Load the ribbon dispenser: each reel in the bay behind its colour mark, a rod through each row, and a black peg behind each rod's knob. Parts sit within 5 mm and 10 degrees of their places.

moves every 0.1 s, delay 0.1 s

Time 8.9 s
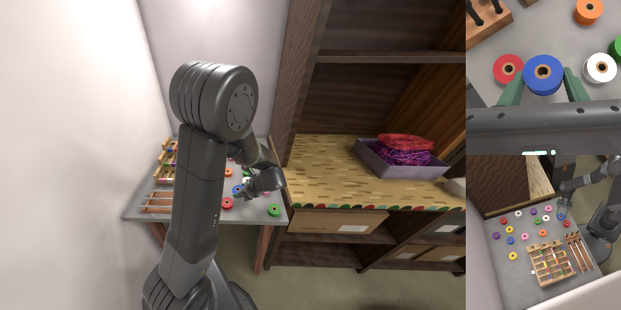C538 R501641367457581541556489582055e485518304

R470484513494495482500
R469485513495494483500
R469486514495494483500
R469486514494495482500
R469486515494495482500
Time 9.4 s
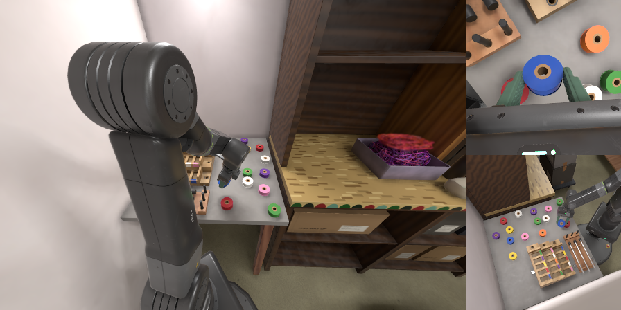C538 R484633375484595527542482589055e468514296

R469488515495495483500
R469489515495495483500
R469490515495495482500
R469491516494495482500
R469493516494495483500
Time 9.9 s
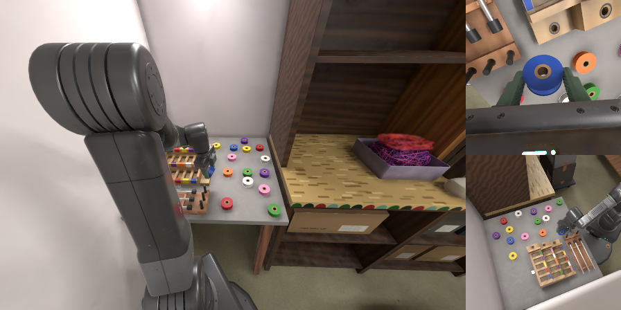C538 R469628383511598518527480594055e461515298

R469496516494495483500
R469499516494494483500
R470505517494494483500
R473511516495495483500
R480518513495495484500
